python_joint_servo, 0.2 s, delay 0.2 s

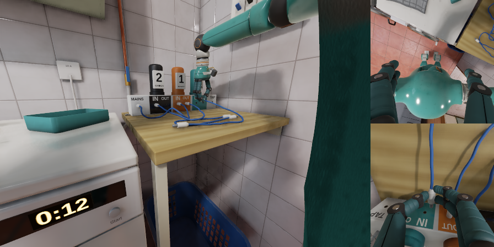R joints -36 115 55 69 103 -83 -83, 461 -636 924, 4 -15 -99, 26 96 -14, 7, tips 0 -14 145, 12 10 146, -12 11 146. L joints 167 43 -71 79 -40 115 -1, 304 -5 1259, 0 0 -100, 0 -100 0, 126, tips 0 75 145, 12 -74 147, -12 -74 147. Torso joints 375. Base. Camera 150 -75 949, 58 -78 -24, -80 -60 0
right.servo_j([-0.635, 2.010, 0.956, 1.202, 1.800, -1.441, -1.442])
right.gripper.move(0.007)
right.move_thumb(0.000, -0.014, 0.145)
right.move_index(0.012, 0.010, 0.146)
right.move_middle(-0.012, 0.011, 0.146)
left.servo_j([2.907, 0.753, -1.235, 1.384, -0.697, 2.007, -0.015])
left.gripper.move(0.126)
left.move_thumb(0.000, 0.075, 0.145)
left.move_index(0.012, -0.074, 0.147)
left.move_middle(-0.012, -0.074, 0.147)
torso.move(0.375)
base.move(0.000, 0.000, 0.000)

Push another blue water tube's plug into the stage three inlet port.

right.servo_j([-0.817, 2.127, 0.982, 0.989, 1.898, -1.347, -1.537])
right.gripper.move(0.000)
right.move_thumb(0.000, 0.017, 0.126)
right.move_index(0.012, -0.014, 0.133)
right.move_middle(-0.012, -0.015, 0.133)
left.servo_j([2.911, 0.752, -1.234, 1.379, -0.696, 2.011, -0.015])
torso.move(0.374)
